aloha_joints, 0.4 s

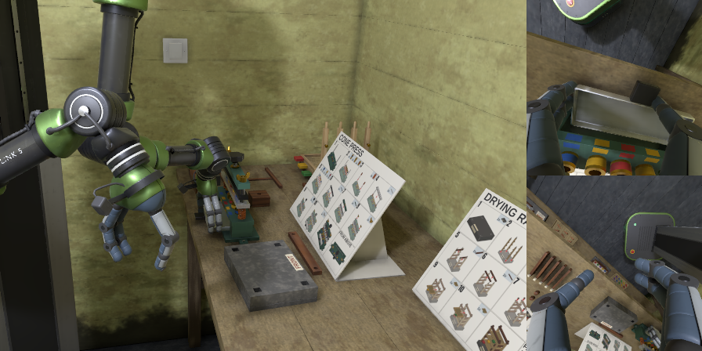R joints -36 -16 136 -19 -85 -154, 352 -66 276, 0 0 -100, -99 -11 0, 57, tips 0 -38 145, 12 37 146, -12 36 146. L joints 83 -18 97 -39 -62 -102, 60 511 31, 3 3 -100, -83 56 -1, 104, tips 0 60 146, 12 -59 147, -12 -63 147. Torso joints 788. Base. Camera 874 -600 700, -46 81 -36, 86 51 5
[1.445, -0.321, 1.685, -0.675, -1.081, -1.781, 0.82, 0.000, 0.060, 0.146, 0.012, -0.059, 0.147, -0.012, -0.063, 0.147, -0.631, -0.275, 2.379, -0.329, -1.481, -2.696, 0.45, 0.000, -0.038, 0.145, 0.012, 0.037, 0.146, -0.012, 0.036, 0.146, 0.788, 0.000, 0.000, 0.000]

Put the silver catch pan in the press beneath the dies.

[1.417, -0.297, 1.661, -0.682, -1.097, -1.755, 0.71, 0.000, 0.029, 0.146, 0.012, -0.035, 0.148, -0.012, -0.032, 0.149, -0.630, -0.275, 2.379, -0.329, -1.480, -2.696, 0.45, 0.000, -0.038, 0.145, 0.012, 0.037, 0.146, -0.012, 0.036, 0.146, 0.788, 0.000, 0.000, 0.000]
